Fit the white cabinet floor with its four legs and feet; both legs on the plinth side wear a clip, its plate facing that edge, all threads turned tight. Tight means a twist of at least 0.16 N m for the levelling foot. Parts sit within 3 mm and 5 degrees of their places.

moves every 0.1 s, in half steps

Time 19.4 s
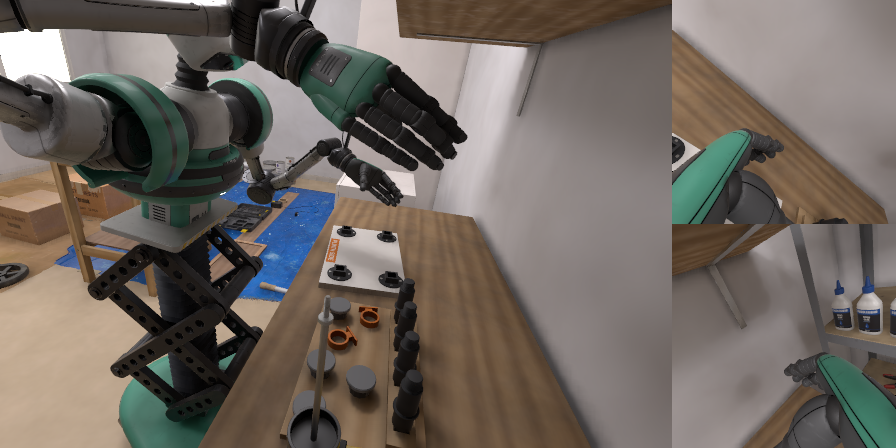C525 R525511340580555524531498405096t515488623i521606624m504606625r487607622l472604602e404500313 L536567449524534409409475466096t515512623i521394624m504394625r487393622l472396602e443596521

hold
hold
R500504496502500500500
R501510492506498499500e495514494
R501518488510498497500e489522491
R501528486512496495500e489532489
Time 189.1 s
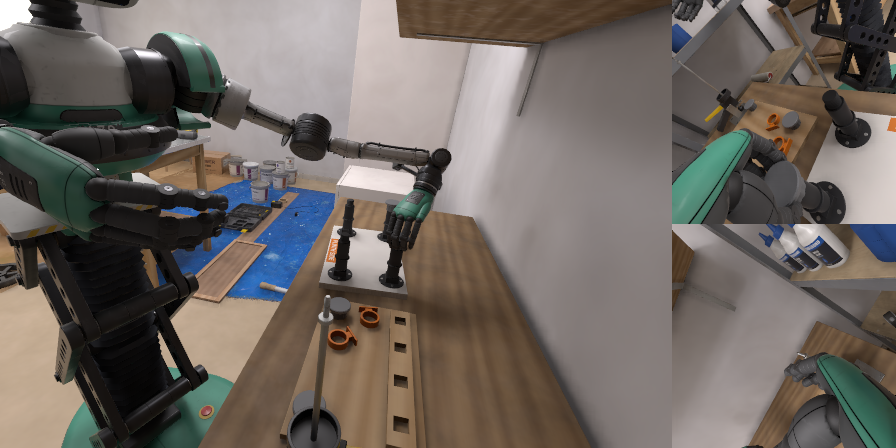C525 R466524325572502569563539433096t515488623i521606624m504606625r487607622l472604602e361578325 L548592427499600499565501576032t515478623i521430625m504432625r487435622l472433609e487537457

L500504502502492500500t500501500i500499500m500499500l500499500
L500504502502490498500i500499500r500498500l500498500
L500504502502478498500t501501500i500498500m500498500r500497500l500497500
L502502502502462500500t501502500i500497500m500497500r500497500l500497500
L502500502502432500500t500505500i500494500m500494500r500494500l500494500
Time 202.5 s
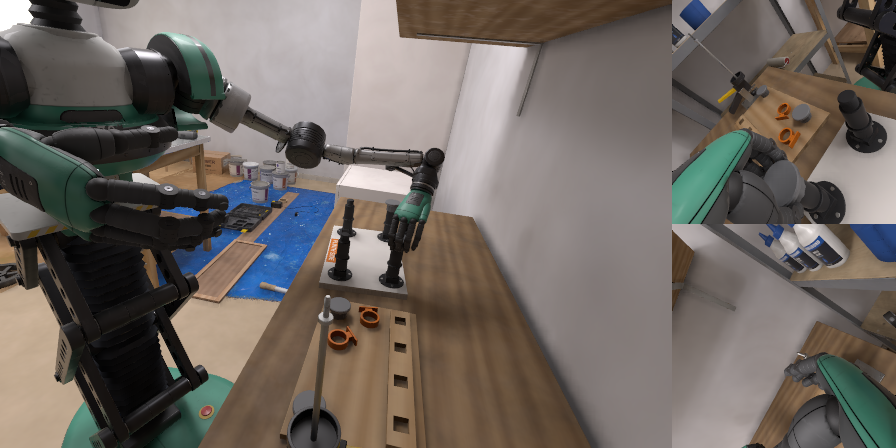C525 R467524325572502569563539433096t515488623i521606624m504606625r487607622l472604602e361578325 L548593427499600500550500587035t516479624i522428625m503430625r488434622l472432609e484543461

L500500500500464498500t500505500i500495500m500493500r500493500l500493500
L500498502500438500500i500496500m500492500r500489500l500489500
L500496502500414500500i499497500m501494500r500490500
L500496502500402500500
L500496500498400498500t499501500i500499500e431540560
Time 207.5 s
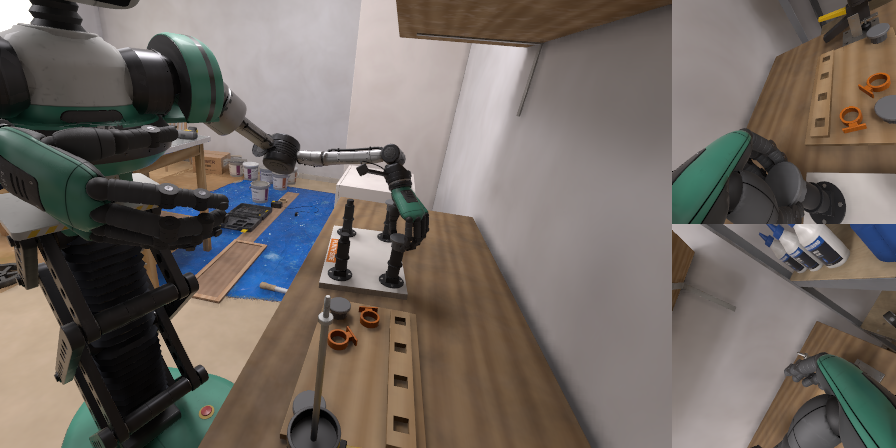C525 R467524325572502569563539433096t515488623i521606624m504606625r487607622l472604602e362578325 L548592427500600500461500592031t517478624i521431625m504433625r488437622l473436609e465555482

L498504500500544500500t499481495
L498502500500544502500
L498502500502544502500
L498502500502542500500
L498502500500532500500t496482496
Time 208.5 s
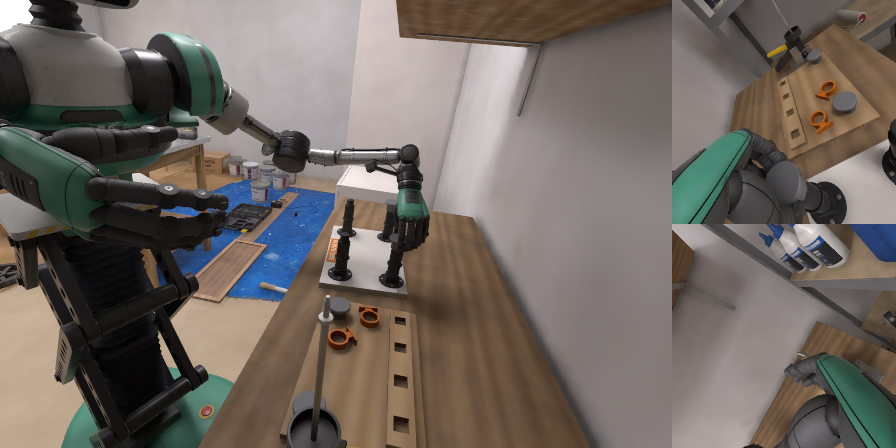C525 R466524325572502569563539433096t515488623i521606624m504606625r487607622l472604602e362578325 L548593427500600499499501600031t518478624i521431625m504434625r488437622l473436609e473551475

hold
hold
L500500500500510500500t494477494i500516496m501508498
L500500500500516500500t494476493m501508497
L500500500500520500500t493476493i500517495m501509497
L500500500500500500500
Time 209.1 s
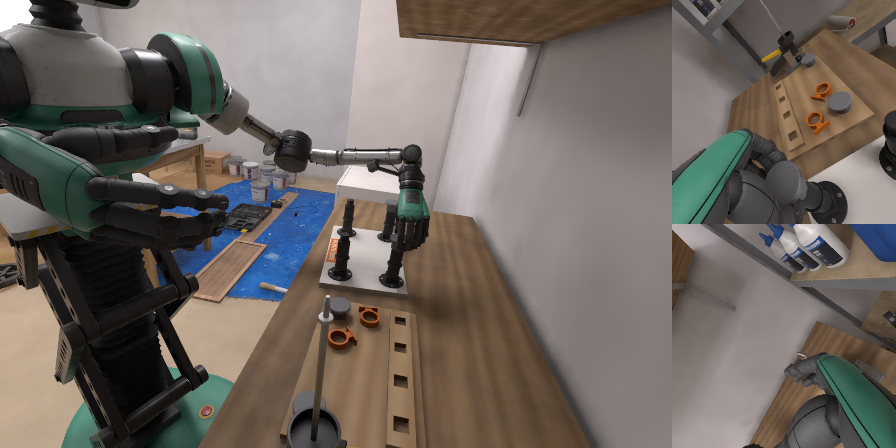C525 R467524325572503569563539433096t515488623i521606624m504606625r487607622l472604602e362578325 L548593427501600498507502600030t519477623i521430625m504434625r488437622l473436609e474550474

Lt491477493
hold
hold
hold
L500506502502486500500
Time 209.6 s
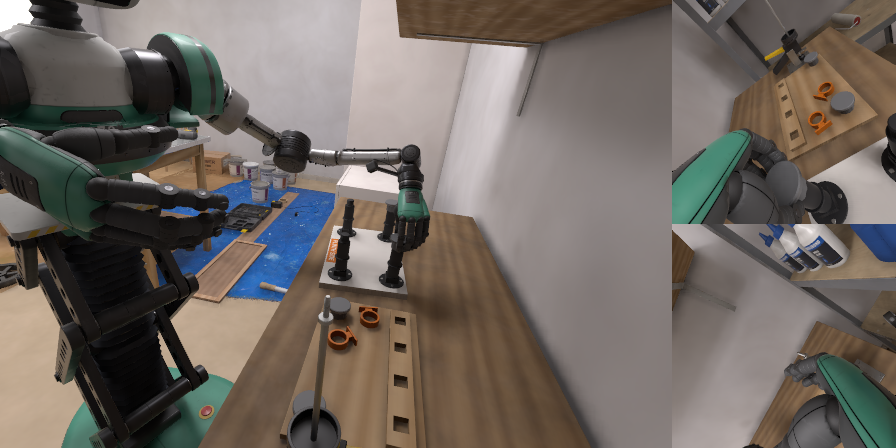C525 R467524325572502569563539433096t515488623i521606624m504606625r487607622l472604602e362578325 L548593427501600498502502600030t518478623i521431625m504434625r488437622l473436609e473551475

L500512506502472500500t493469490i499521494m500511496
L499520508502476500500t494467488i499521493
L501524508502486502500t497467488m501513495
L501524508502494502500t500468489i499522493m501514495
L501524506
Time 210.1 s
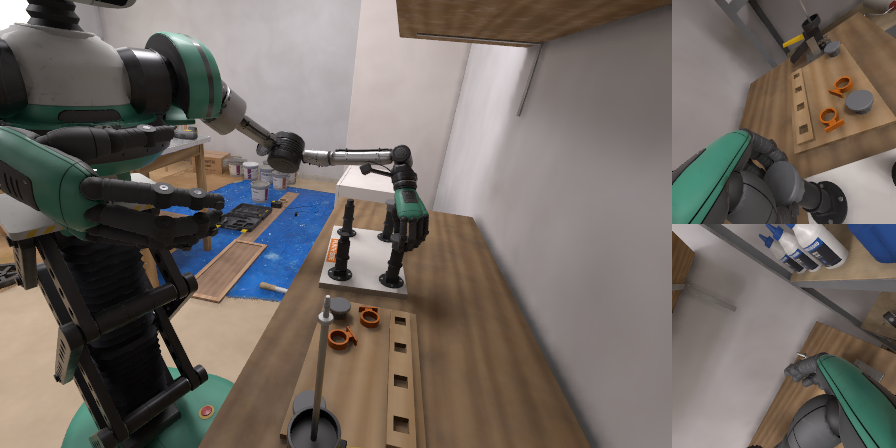C525 R466524325572502569563539433096t515488623i521606624m504606625r487607622l472604602e361578325 L548593427502600497485503599029t512476623i522431625m504432625r488437622l473436609e469553478

Lt507467488i498521494m500512496
hold
L500524506
L498524506504496502500
L494524505504492502500
L494524505
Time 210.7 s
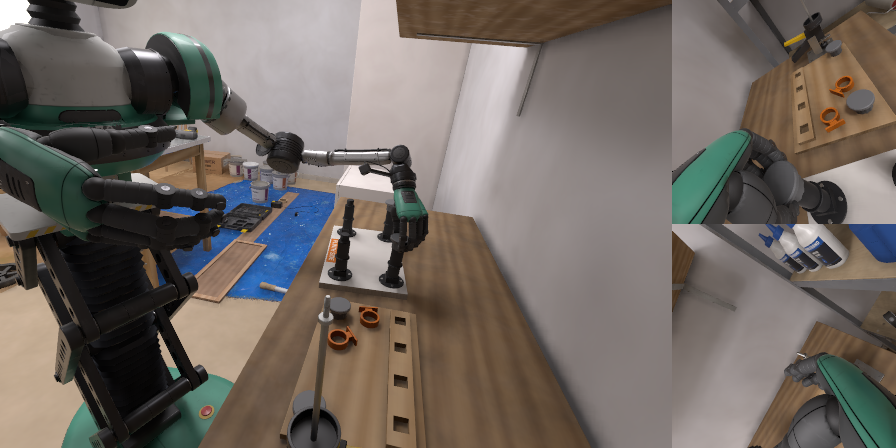C525 R466524325572502569563539433096t515488623i521606624m504606625r487607622l472604602e361578325 L548593427503600497483504599029t512475623i521430625m503432625r488437622l473436609e468554479

L496524506504496504500
L498524506
hold
Lt505475492i499516495m501510497
L498520506t502491498i500506499m500504499
L498514506t500501500i500499500m500499500r500499500l500499500
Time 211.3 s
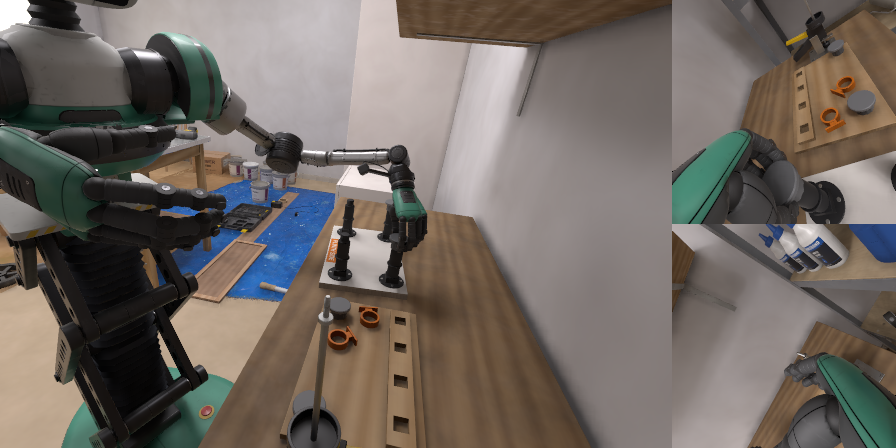C525 R466524325572502569563539433096t515488623i521606624m504606625r487607622l472604602e361578325 L547593428502600497482503598031t512476623i521429625m503431625r488437622l473436609e468554480

L500510504t500501500r500498500l500498500
L500502502t500502500i500499500m500499500r500497500l500497500
Lt500502500i500498500m500498500r500497500l500497500
L498498502502500500500t501506500i500495500m500493500r500493500l500493500
Lt502511501i500489500m501488500r500484500l500483500
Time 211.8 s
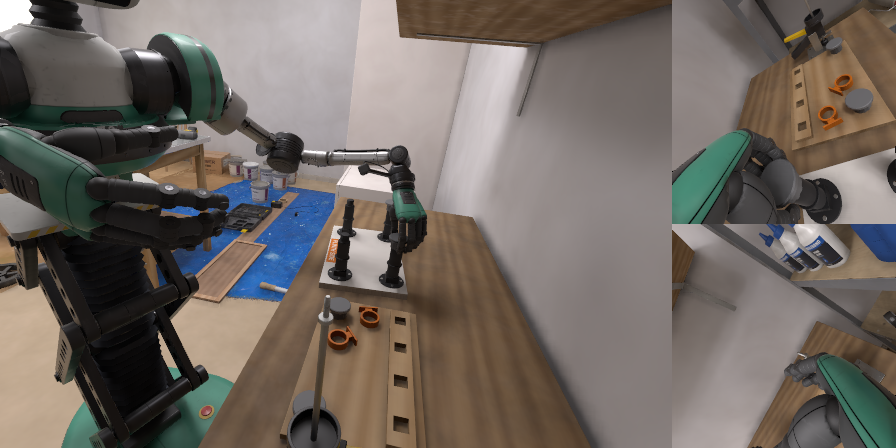C525 R467524325572502569563539433096t515488623i521606624m504606625r487607622l472604602e362578325 L547594428501600499482501598041t512481623i521424625m503425626r488431622l473429609e468554480

L500498500t502511502i500490500m501489500l500483500
Lt502508501r500488500
Ll500495500
Lt501501500
L500494500t501502500i500498500m500498500r500497500l500497500
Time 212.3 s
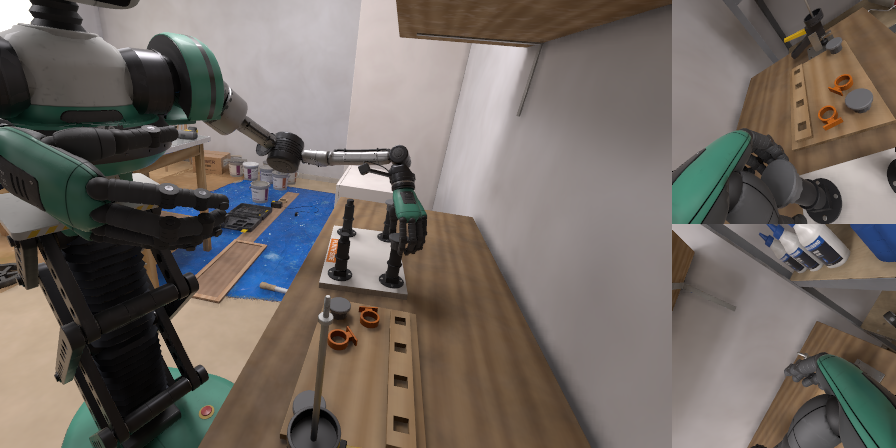C525 R467524325572502569563539433096t515488623i521606624m504606625r487607622l472604602e362578325 L547594428501600499482501598060t515491624i521416625m504416625r487416622l473413609e468553480

L500478500l500499500
L496458496500502498500t500502500l500499500
L491438487500508494500
L480438474501518488500
L468458455502530480500
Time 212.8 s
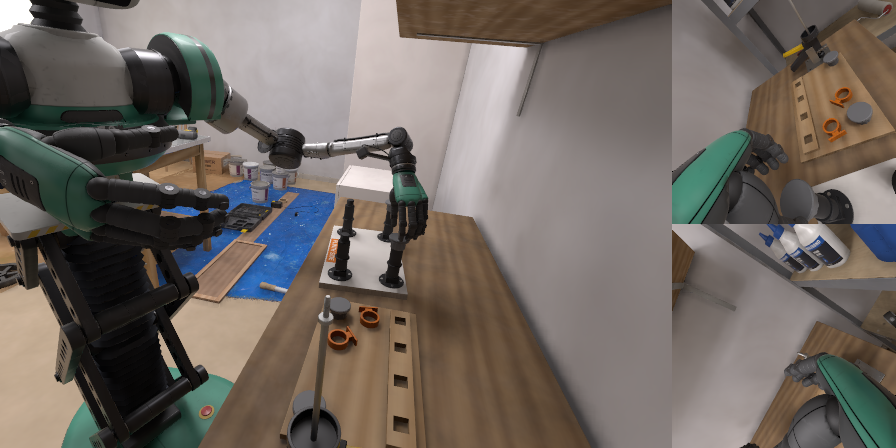C525 R467524325572502569563539433096t515488623i521606624m504606625r487607622l472604602e362578325 L545581424508600499491501600064t515493624i521414625m504414625r487414622l473411609e469551482

L457484440504540474500
L453494432506544472500
L454498430510546475500
L454506428511548483500
L454516426513550491500
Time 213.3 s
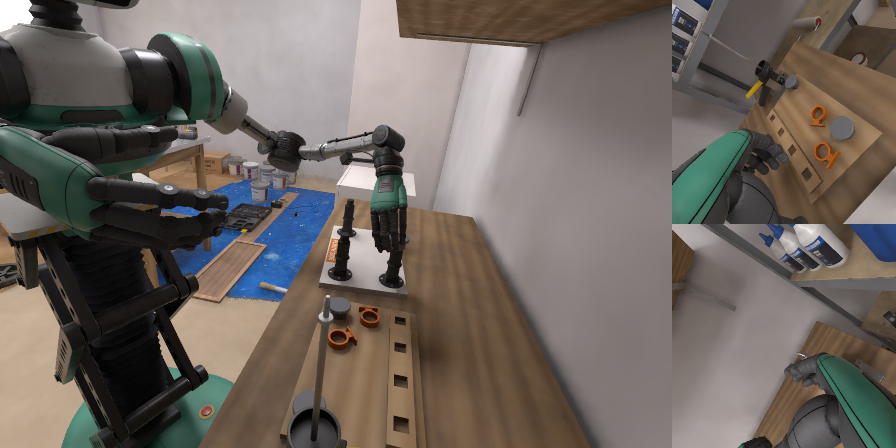C525 R466524325572502569563539433096t515488623i521606624m504606625r487607622l472604602e362578325 L533581406528596499532491594064t515493624i521414625m504414625r487414622l473411609e469552480

L452526424514550499500
L452534424513550507500
L456540424511548513500
L458542426511548517500
L458546428510548521500
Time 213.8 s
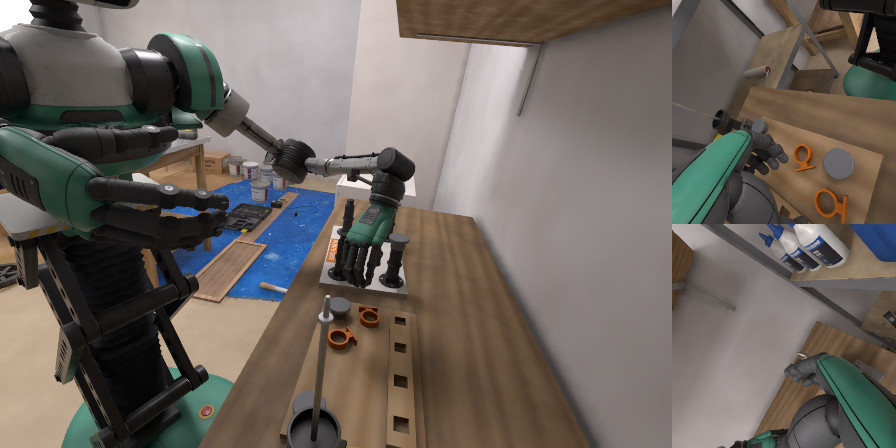C525 R467524325572503569563539433096t515488623i521606624m504606625r487607622l472604602e362578325 L521591386519598499571487569064t515493624i521414625m504414625r487414622l473411609e476555462

L461546433508544523500
L465544439504540522500
L470536449502534520500
L479526464501524514500
L488516479501514508500
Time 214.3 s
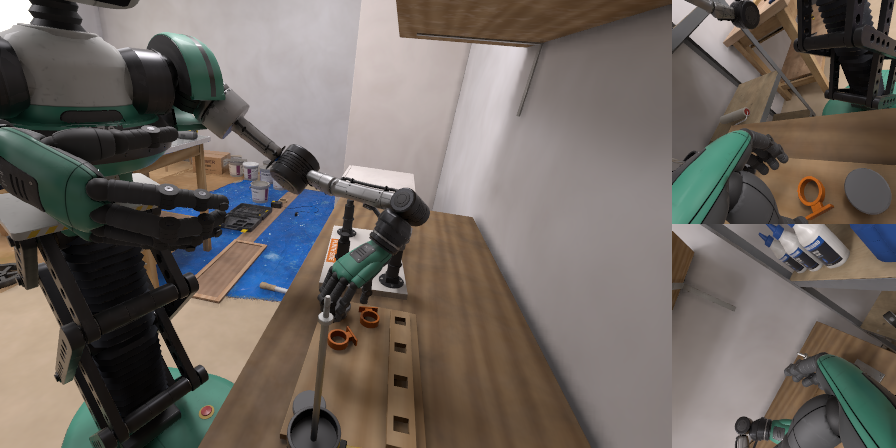C525 R467524325572502569563539433096t515488623i521606624m504606625r487607622l472604602e362578325 L513601373501600500590499543064t515493624i521414625m504414625r487414622l473411609e479554440

L495508492500506504500
hold
hold
L500514500500500500500
L500530500
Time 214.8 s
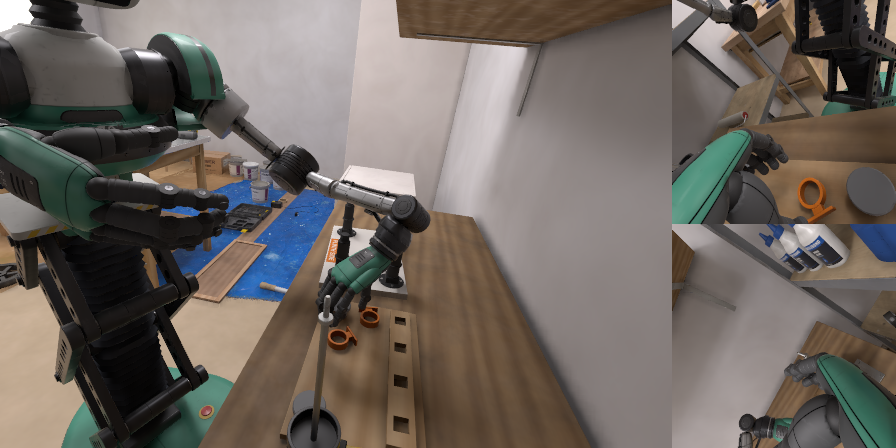C525 R467524325572502569563539433096t515488623i521606624m504606625r487607622l472604602e362578325 L512603372500600500591500542064t515493624i521414625m504414625r487414622l473411609e479554437

L500546500500502500500
L502554500
L502552500
L500546500500502498500
L500536500
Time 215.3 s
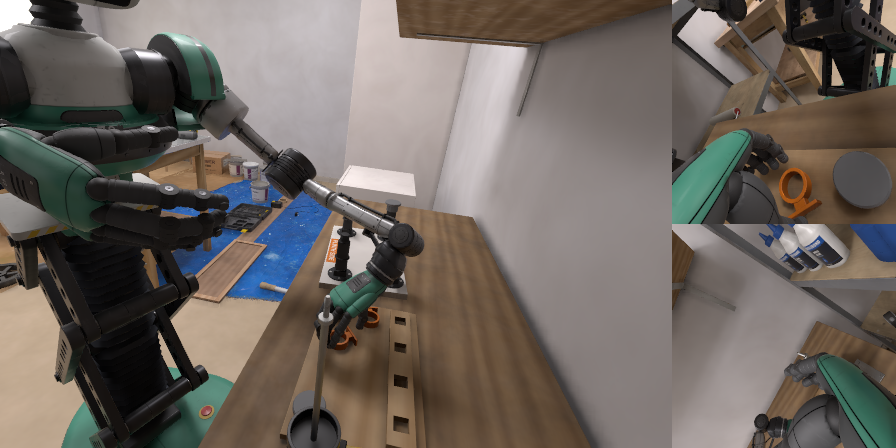C525 R467524325572503569563539433096t515488623i521606624m504606625r487607622l472604602e362578325 L512616372500600500592500540064t515493624i521414625m504414625r487414622l473411609e478555434

L500526502
L500514500
hold
hold
L500498500
Lt500496500i500503500m500503500r500503500l500503500
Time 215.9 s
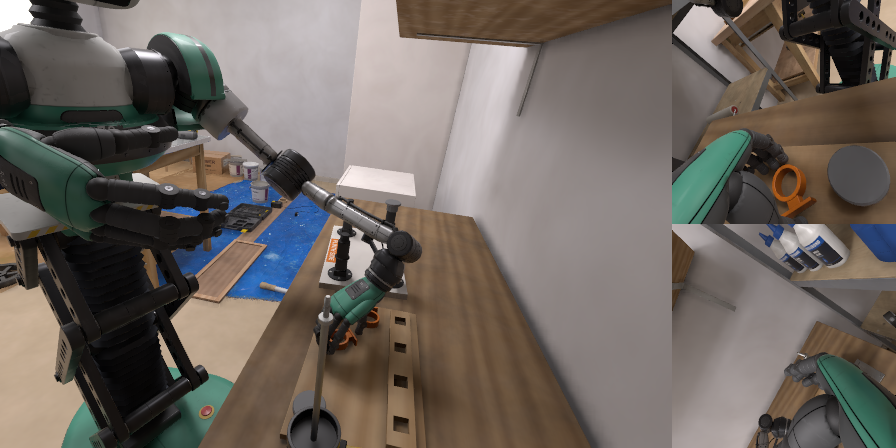C525 R467524325572502569563539433096t515488623i521606624m504606625r487607622l472604602e362578325 L513619372501600500592499540064t515493624i521414625m504414625r487414622l473411609e477556433

Lt500494500i500505500m500505500r500505500l500505500
Lt500494500i500505500m500505500l500505500
Lt500495500i500505500m500505500r500505500l500504500
Lt500496500i500505500m500505500r500505500l500505500
Lt500496500i500505500m500505500r500505500
